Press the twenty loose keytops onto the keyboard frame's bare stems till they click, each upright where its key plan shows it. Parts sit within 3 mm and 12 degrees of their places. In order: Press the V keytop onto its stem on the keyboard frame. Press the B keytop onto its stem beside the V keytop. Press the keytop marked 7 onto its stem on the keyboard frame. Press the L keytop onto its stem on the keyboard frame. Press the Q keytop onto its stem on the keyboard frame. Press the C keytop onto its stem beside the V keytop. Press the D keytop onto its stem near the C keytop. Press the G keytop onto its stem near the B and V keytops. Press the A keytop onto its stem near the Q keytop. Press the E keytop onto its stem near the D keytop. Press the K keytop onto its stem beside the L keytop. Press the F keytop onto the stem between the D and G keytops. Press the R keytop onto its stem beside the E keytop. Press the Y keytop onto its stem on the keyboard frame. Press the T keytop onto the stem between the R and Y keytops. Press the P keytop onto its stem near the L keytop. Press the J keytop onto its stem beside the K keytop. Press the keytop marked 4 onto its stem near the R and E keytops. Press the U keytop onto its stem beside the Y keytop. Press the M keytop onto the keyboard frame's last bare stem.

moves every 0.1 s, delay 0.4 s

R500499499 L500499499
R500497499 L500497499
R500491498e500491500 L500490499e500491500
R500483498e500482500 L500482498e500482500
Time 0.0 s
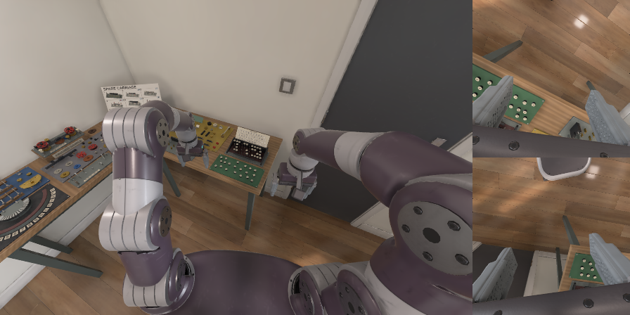C548 R546621321500600501400500509094e553531260 L459640367500600500400500510094e459546308

R500476498e500478500 L500476498e500478499
R500473499e500477499 L500473499e500478498
R500475499e500478500 L501475499e500478499
R500478499e500479500 L501478499e500478500
R500479499e500479500 L500478499e500478500
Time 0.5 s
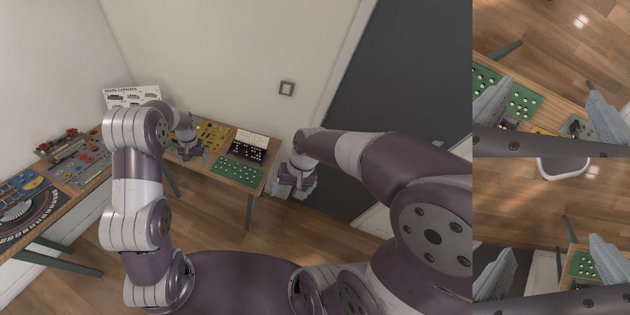C548 R546620321500600501400500509094e553530259 L458639367500600500400500510094e459546308

R500480499e500480500 L500480499e500479501
R500484499e500481502 L500485499e500482503
Re500488502 L500492498e500490502
hold
L500499499
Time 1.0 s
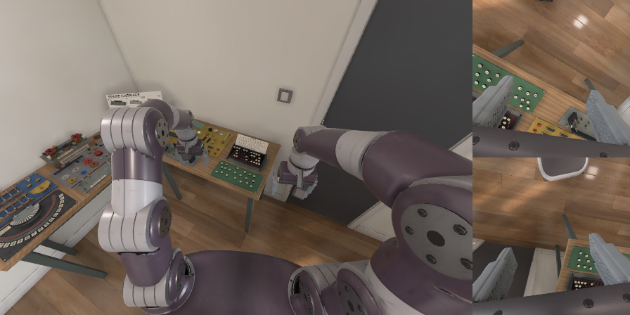C548 R546619321500600500400500509094e553530259 L459638367500600500400500510094e459545308

hold
hold
hold
B505500496
B515500489
B526501482
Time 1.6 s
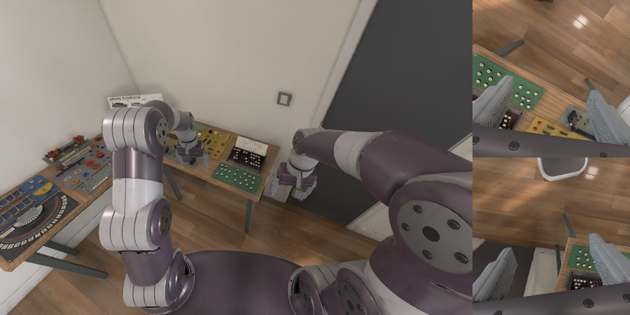C548 R546621321500600500400500509094e553530260 L459640367500600500400500510094e459546308

B536501475
R501501506 B545500468
B552500462
B557500459
B559500457
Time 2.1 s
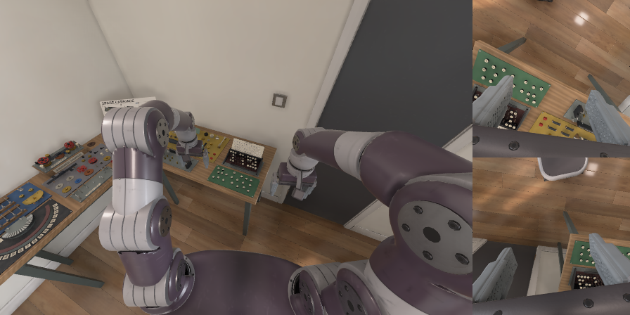C547 R546620322500600501400500509094e553530262 L459639368500600501400500510094e459546311

B560500457
B558500458
B554500461
B548500465
B541500470
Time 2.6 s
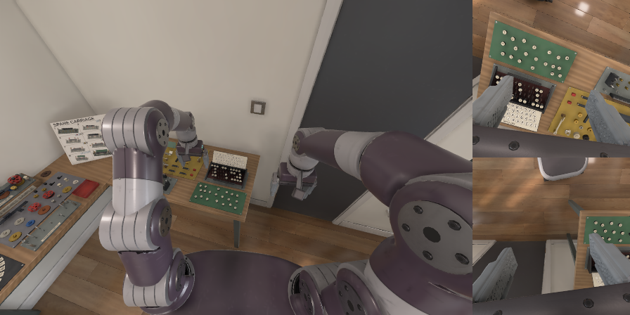C548 R546620321500600500400500509094e553530260 L459640367500600500400500510094e459546308

B532500477
B521500485
B510500493
hold
hold
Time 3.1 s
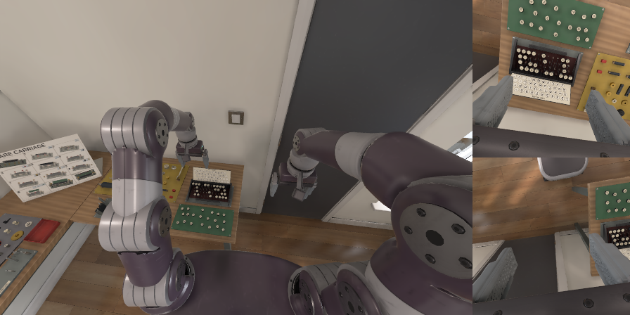C548 R546621320500600500400500509094e553530258 L458640366500600500400500510094e459545306

hold
hold
hold
hold
hold
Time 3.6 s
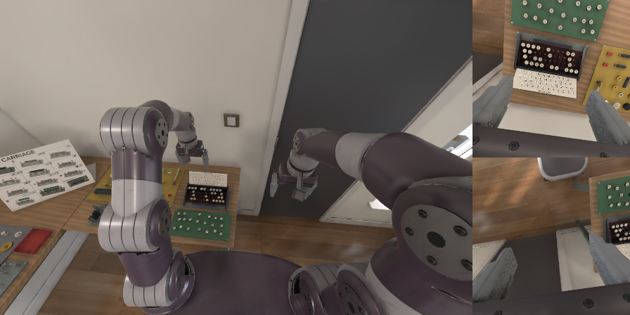C547 R546620321500600501400500509094e553530261 L459639367500600500400500510094e459546309

hold
hold
L497515501500502500500
L494532504500505500500
L491547505500508500500
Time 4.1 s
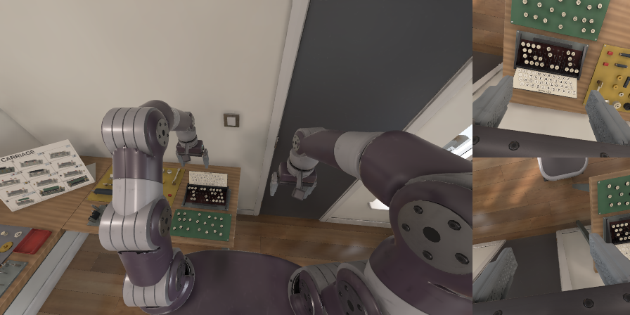C548 R546620321500600500400500509094e553530260 L458640367500600500400500510094e459546308

L489554506500509500500
L490549505501508500500
L492538502501506500500
L496520500501503500500
hold
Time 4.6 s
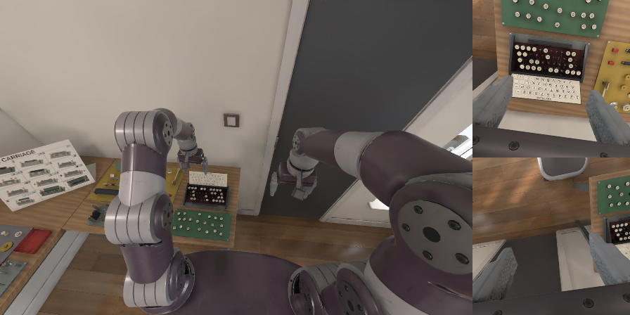C548 R546620321500600500400500509094e553530260 L455659369500600499402500520094e457555318

hold
L500499499
hold
hold
hold
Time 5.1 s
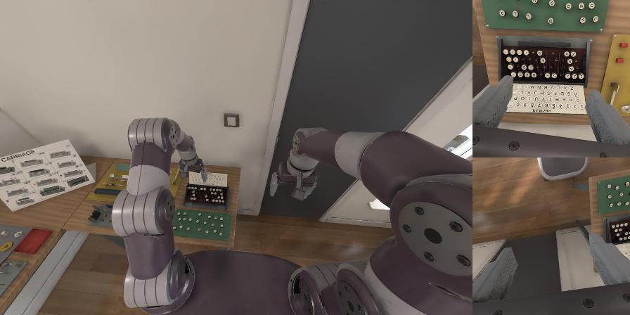C548 R546620321500600500400500509094e553530260 L453669370500600500403500525094e455561323

hold
hold
L502496488
L505494476500499500500
L507492463500498500500
L509490451500498500500
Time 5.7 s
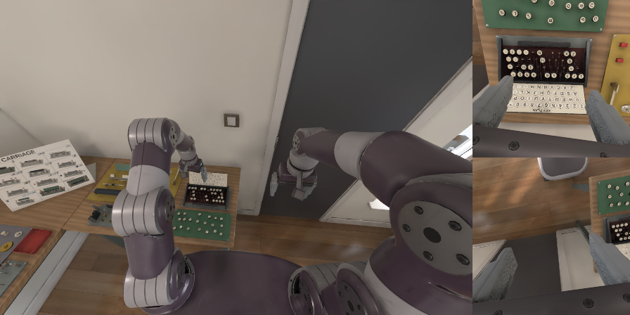C548 R546620321500600500400500509094e553530260 L453669370500600500403500525094e455561323

L510489444500498500500
L511489441499498500500
L511489444499498500500
L510490449499498500500
L507492459499498500500
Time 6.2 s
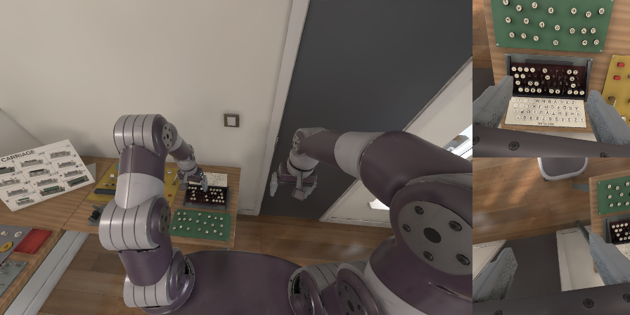C548 R546620321500600500400500509094e553530260 L457665349500600501403500523094e458550310

L505494471
L503497484
hold
hold
hold
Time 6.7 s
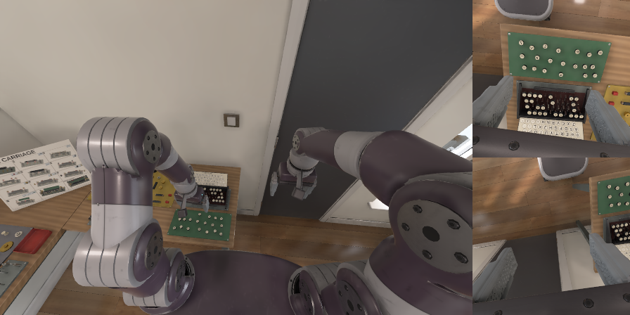C548 R546620321500600500400500509094e553530261 L461661325500600501402499519094e460541294

L500509501500501500460
L500519502500502500460
L499531505500503500460
L499541508500504500460
L500551510500505500468
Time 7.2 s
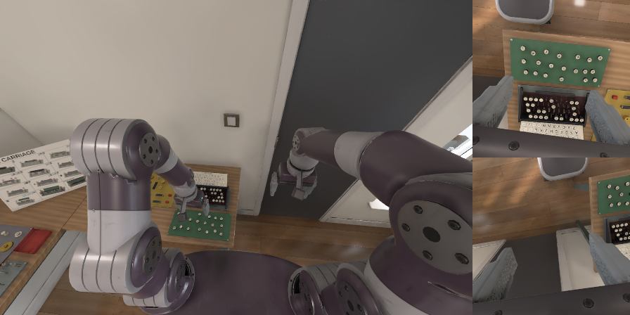C548 R546620321500600500400500509094e553530260 L461662324500600500402500520094e460542295

L499557510500505500500
L499561510501505500500e500555545
L499562510501505500500e499559541
L500558509501505500500
L500552507501505500500
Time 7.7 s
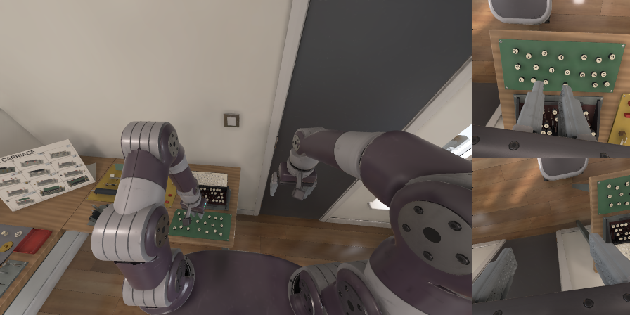C548 R546620321500600501400500509094e553530260 L461687328500600499404500527022e460561316

L500540505502505500500
L500528504502504500500
L500518502501503500500
L500513500500503500500
L500506499
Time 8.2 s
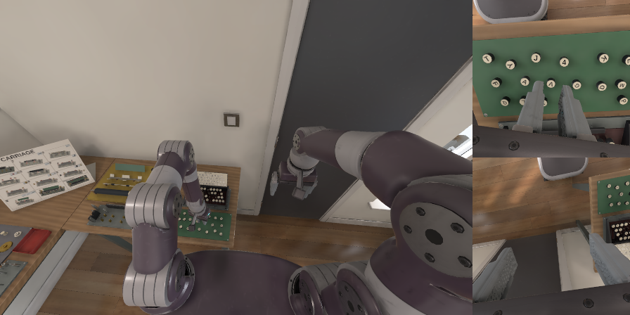C548 R546620321500600501400500509094e553530259 L461716333500600499407500536022e460590332

L500501500
hold
hold
L501503500
L501506500
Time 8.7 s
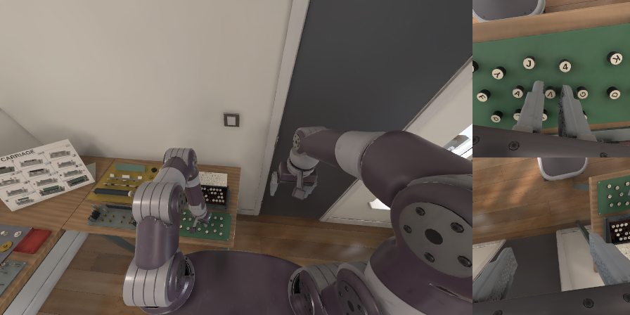C548 R546620321500600500400500509094e553530260 L461723334500600499408500540022e460596333

L501505500501500500500
L500503500
L500502499
hold
hold
L500499499500500500488
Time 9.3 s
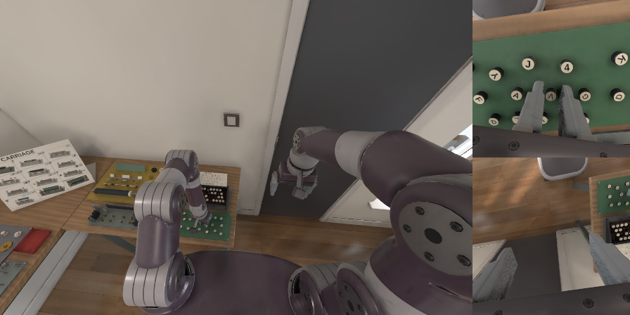C548 R546620321500600500400500509094e553530260 L461725334500600500408500540022e460599334

hold
hold
hold
L500498499500500500496
L500490499500498500500
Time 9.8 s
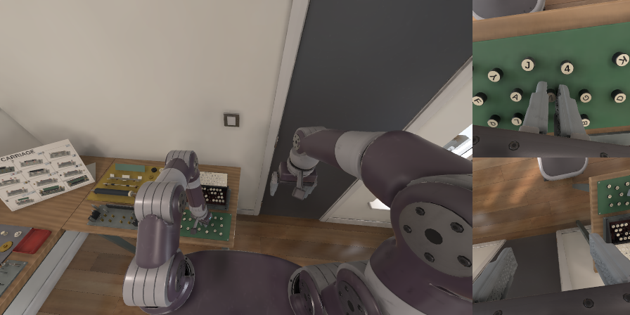C548 R546620321500600500400500509094e553530260 L461725334500600500408500540014e460599334

L500483501500496500500
L497485510500494500500
L494490521500491500500
Re500499500 L490491535500490500500e491495510
L487491545500490500500e489498513
L486493548500490500500
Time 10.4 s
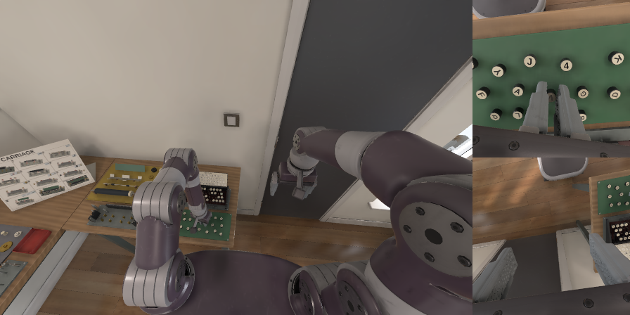C548 R546620321500600500400500509094e553530260 L461721335500600500407500536014e460594333

L487495547501491500500
L490497538501492500500
L492498527501493500500
L496502513501495500500
L499506503500497500500
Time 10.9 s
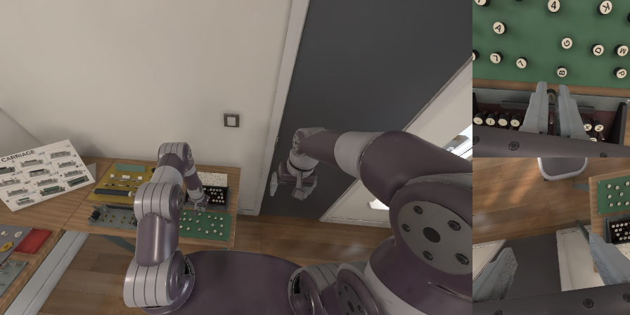C548 R546621321500600500400500509094e553530260 L454718357500600499402500518014e455594337

L500504500
L501501499
hold
hold
L500499499
